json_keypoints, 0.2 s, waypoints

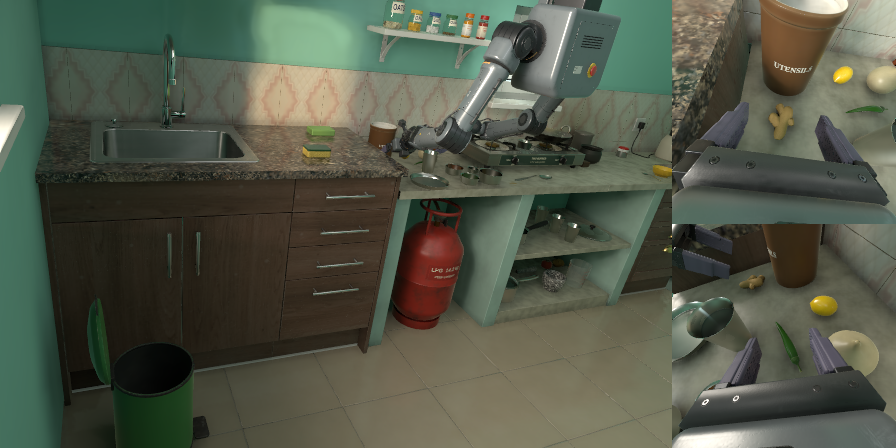R 537 -112 878, 34 74 -57, 91 -42 0, 68. L 538 151 884, 76 -30 -58, -37 -93 0, 94. Base. Camera -931 1722 1481, 68 -60 -41, -61 -78 13
{"right": {"points": [495.6, -201.3, 946.7, 497.1, -93.6, 877.9, 576.8, -130.8, 877.6]}, "left": {"points": [446.5, 187.3, 953.6, 516.5, 98.3, 884.1, 558.6, 204.3, 884.4]}, "base": [0.0, 0.0, 0.000]}

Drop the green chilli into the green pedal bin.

{"right": {"points": [506.3, -181.8, 925.9, 509.7, -75.1, 856.8, 585.8, -110.7, 856.7]}, "left": {"points": [470.1, 172.7, 930.6, 543.9, 88.1, 861.1, 580.9, 191.7, 861.4]}}
